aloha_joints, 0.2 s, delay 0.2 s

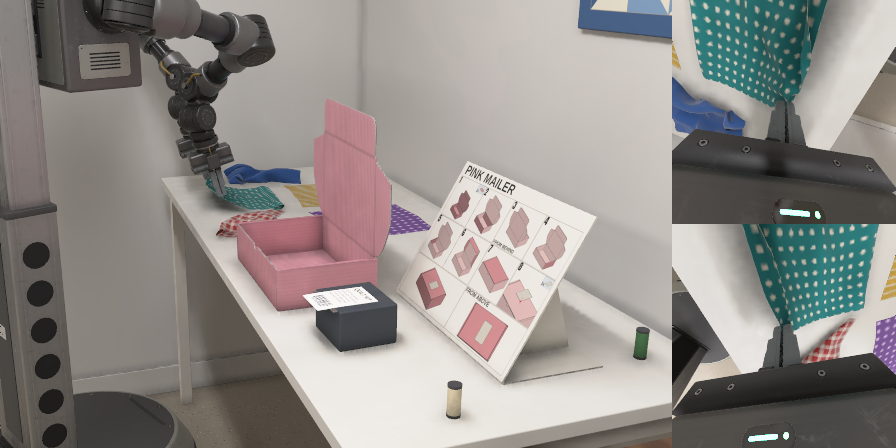R joints 78 -9 -126 92 -66 -26 126, 429 -24 838, 24 -10 -96, 90 -36 26, 2. L joints 80 22 -126 97 -41 -26 -132, 506 165 837, 25 -10 -96, -89 36 -27, 2. Torso joints 856. Base. Camera -785 -1880 1412, 63 72 -29, 75 -66 1
[1.396, 0.386, -2.201, 1.701, -0.710, -0.452, -2.307, 0.02, 1.356, -0.149, -2.192, 1.610, -1.146, -0.456, 2.191, 0.01, 0.856, 0.000, 0.000, 0.000]

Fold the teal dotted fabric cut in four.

[1.305, 0.442, -2.160, 1.739, -0.696, -0.557, -2.368, 0.00, 1.262, -0.176, -2.172, 1.581, -1.201, -0.533, 2.217, 0.00, 0.856, 0.000, 0.000, 0.000]
